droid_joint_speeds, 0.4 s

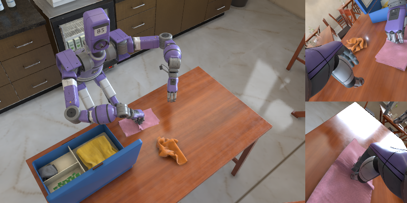R joints 103 29 -68 93 87 -66 -28, 528 20 16, 0 1 -100, 9 100 1, 0, tips 15 36 125, 21 52 126, 4 50 126, -13 47 122. L joints 128 68 -82 102 97 -58 -6, 572 244 142, 7 -5 -100, -76 64 -8, 40, tips 15 -19 124, 21 -74 125, 4 -75 125, -13 -75 122. Torso joints 263. Base. Camera 1401 -586 1486, -49 41 -77, 61 79 3

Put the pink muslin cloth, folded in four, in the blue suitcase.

[0.09, -0.02, 0.03, 0.00, 0.05, -0.11, 0.02, 1.00, 0.001, 0.002, -0.001, 0.001, -0.003, -0.001, 0.000, 0.000, 0.000, 0.000, 0.000, 0.000, 0.00, 0.00, 0.00, 0.00, 0.00, 0.00, 0.00, 0.58, 0.000, 0.000, 0.000, 0.000, 0.000, 0.000, 0.000, 0.000, 0.000, 0.000, 0.000, 0.000, 0.000, 0.000, 0.000, 0.000]
